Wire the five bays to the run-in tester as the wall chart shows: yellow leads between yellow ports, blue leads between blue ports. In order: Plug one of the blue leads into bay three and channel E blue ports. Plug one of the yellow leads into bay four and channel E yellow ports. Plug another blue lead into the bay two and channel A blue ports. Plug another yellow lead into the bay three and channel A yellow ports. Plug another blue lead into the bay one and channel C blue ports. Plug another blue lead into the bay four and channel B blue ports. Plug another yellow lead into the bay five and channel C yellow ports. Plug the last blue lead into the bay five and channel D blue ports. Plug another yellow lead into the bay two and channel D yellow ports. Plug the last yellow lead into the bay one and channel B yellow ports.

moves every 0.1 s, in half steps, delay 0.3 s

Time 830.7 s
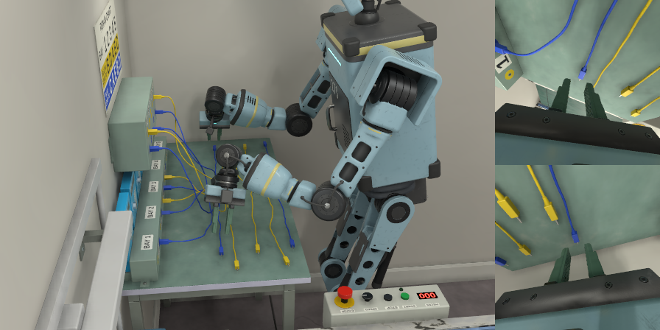C527 R463732759492589546401495491026e542705739 L477731597487587453597521512026e554705597

R500504502 L500502498500502496500
R500512506500500498500 L500508496502502492500
R500522510500500496500 L500516492501504486500
R499534512502502494500 L500524490501506480500
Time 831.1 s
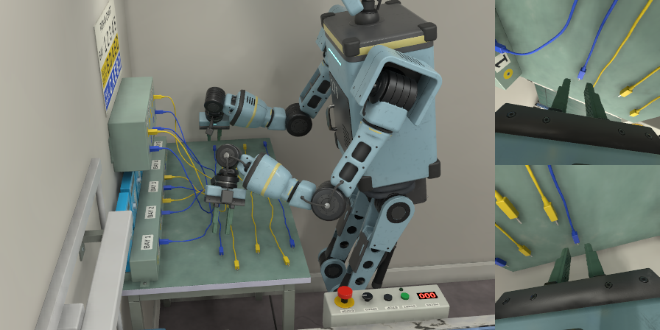C527 R463732759492588546401496491026e542705739 L478731597488588453597520511026e553705597

R499536514 L501530488503506478500
R498530510500500498500 L502530490503504482500
R500524506500500498500 L500528490501504488500
R500522504 L500528494
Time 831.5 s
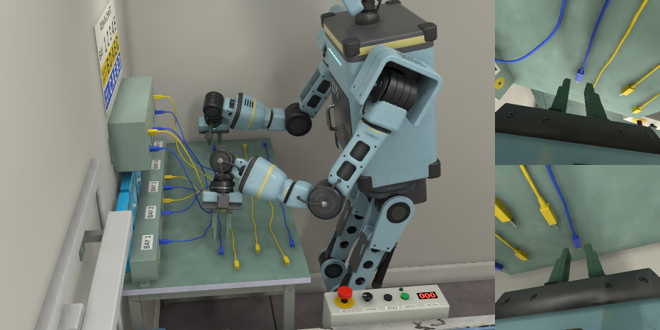C527 R463738762496588547400499492026e541704739 L478737595498589455599506508026e550703596

R498516502 L500524496500500498500
R500512502 L500518498
L500510498
hold
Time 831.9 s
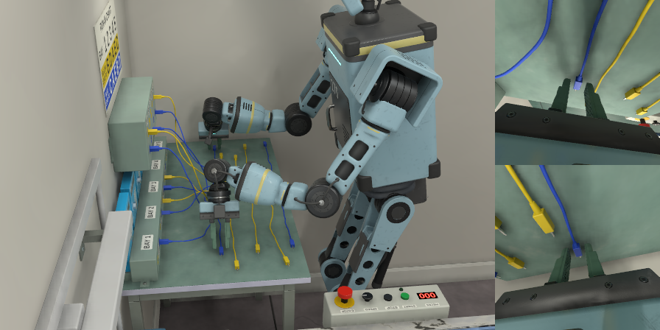C527 R463743763497588547400501492026e541705739 L478742593503589455600500507026e549703597

hold
R500506500500500500474 L500504500500500500474
hold
hold
hold
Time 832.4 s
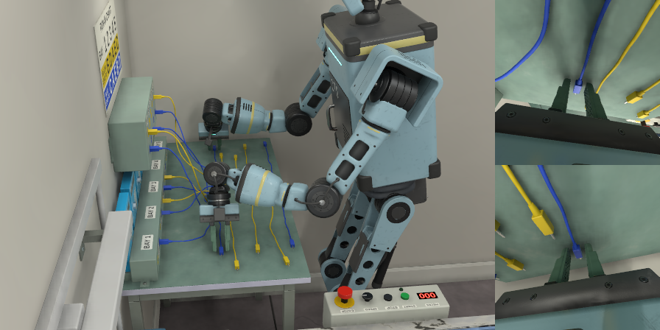C527 R463743763496588547400500492026e541704739 L477743593503589455600500507026e549703597

L498504498
hold
R498502494 L500500492
R497498484498498502500 L499494484500502502500
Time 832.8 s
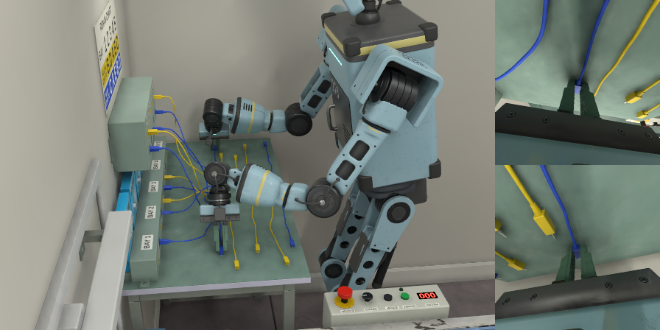C527 R464743763497588547400501492011e542705739 L478743593503589455600500507011e549703597

R500488464498498504500 L500484468e507498470
R503476448500498506500 L502474452500502504500
R505470444500498506500 L505466448500506506500
R503470448500498506500 L512462453500514508500
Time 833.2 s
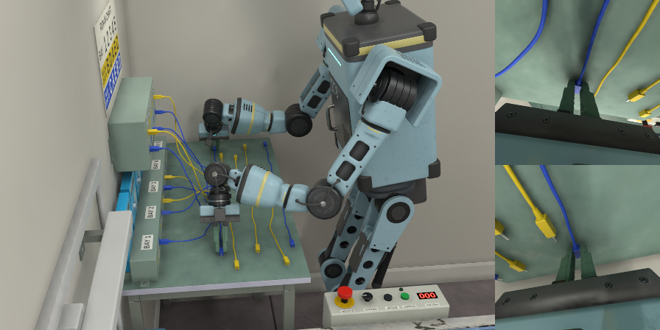C527 R463742759495589546400499491011e542705737 L478742590502589455600501506011e550703593

R504466452500492506500 L517452471501528512500
R508456450500482506500e512506493 L524444495501542518500
R512446449502470504500 L525436517499550520500
R512440449504456504500 L523434529499550520500
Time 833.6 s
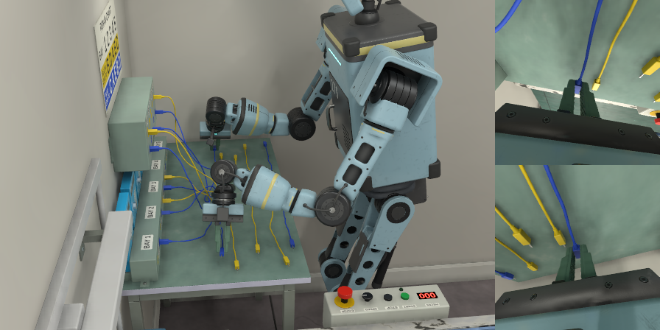C527 R464735747489588546401494488011e544706732 L480733580490589456599508494011e557704583

R507444442504450502500 L512428543499548518500e528494461
R501460430506450500500 L497418564499546516500
R494476422506448502500 L488410579499544514500
R490484416506448502500 L482406587501544514500
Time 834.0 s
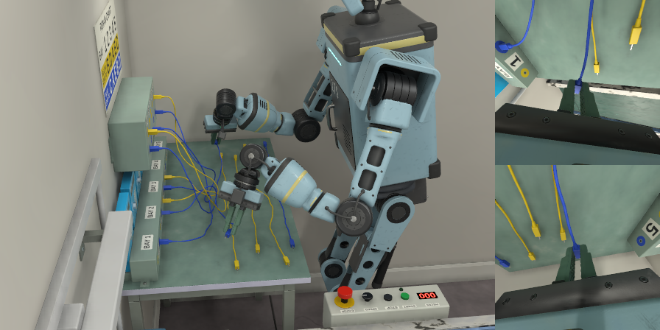C527 R466723735473586542409492458011e548708733 L485718586461585465588523458011e568705573

R484490421506450500500 L478408591501544514500
R474494427504448498500e480490503 L473412595501544512500e433478525
R457502444504448496500e471486513 L465428602500542506500e424472536
R436508465504448496500 L453444608498538500500e418468550
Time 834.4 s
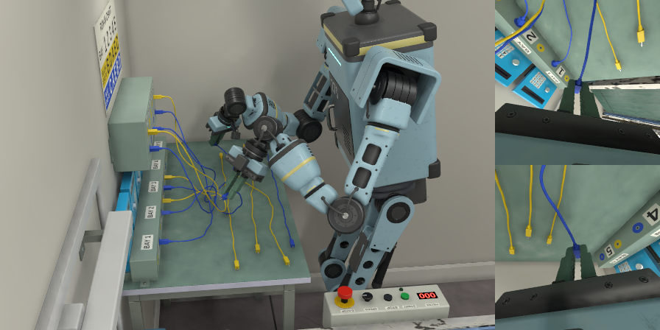C527 R464719717458584533432495427011e547708732 L481697605442579481565531431011e558702576

R429520483504452496500 L445458613498536496500e419464562
R434528495504456496500 L443462613498536492500e421456566
R446536501504460494500 L434468593498536490500
R456540506504464494500 L419474562499536488500
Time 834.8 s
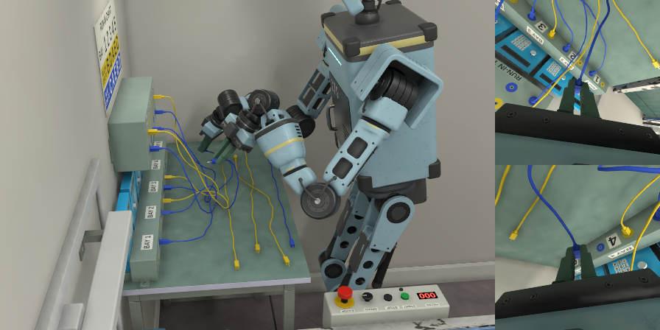C527 R452721709451585519465500407011e539704735 L472684628438579498542531415011e541695586

R460542508504466494500 L407484533499532488500
R460544508504466496500 L404492511500528490500
R466536508502470496500 L418496500500522492500
R476528507502478496500 L442498497500516496500
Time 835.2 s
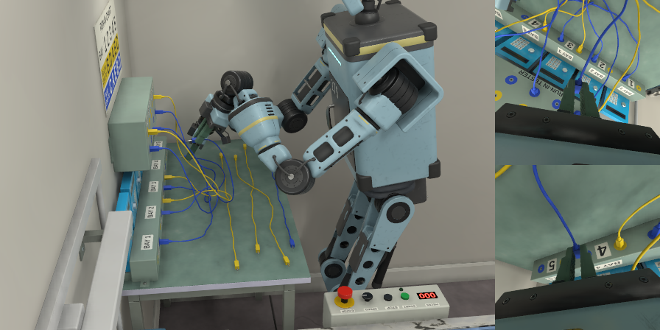C527 R442729710452587508493505400011e534700740 L455678643447584512520526406011e526682596

R486514503500488498500 L466498496500510498500
R496506500500496500500
L498502498
hold
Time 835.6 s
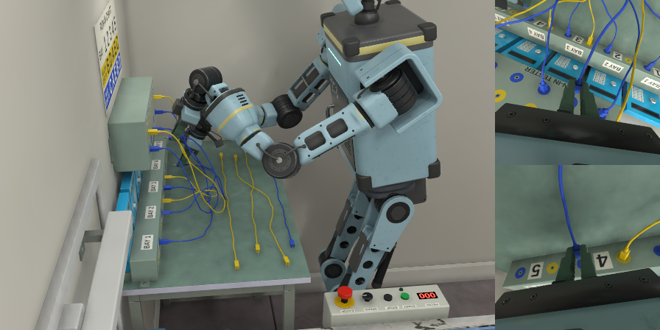C527 R436736711454589501510506401011e531697742 L442677644453586518508525404011e520674598

hold
hold
hold
hold
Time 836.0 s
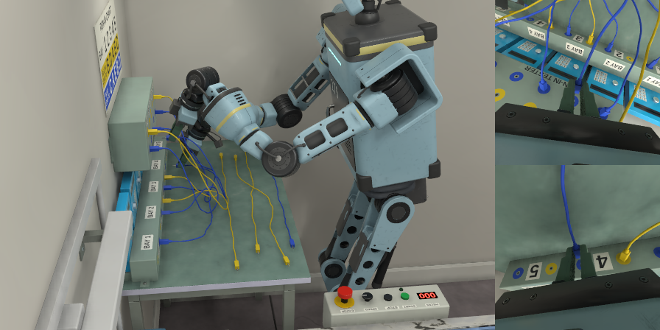C527 R436736711453588501510507401011e531697742 L441678644453586518508525404011e520674598

hold
hold
R492500498 L490500498
R482500499 L478500497
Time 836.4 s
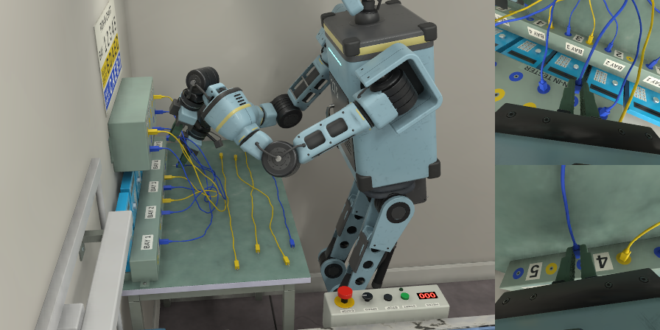C527 R436736711453588501510507401011e531697742 L441678644453586518508525404011e520674598

R478500497 L474500497
R480502497 L474500497
R482500499500498500500 L478500497
R484498499 L482498497
